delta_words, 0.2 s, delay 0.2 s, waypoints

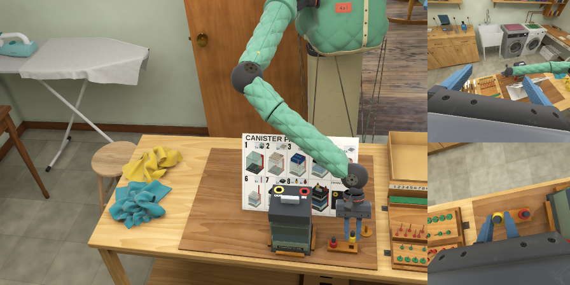R 288 1312 985, -9 87 -48, -98 0 19, 24. L 613 689 1330, -48 43 -76, -80 14 59, 110. Base. Camera 1394, -9 64 76, 99 14 0

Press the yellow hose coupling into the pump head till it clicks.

R left 30 up 110 away 20 tipaway 0 close 24 L right 0 B500500500
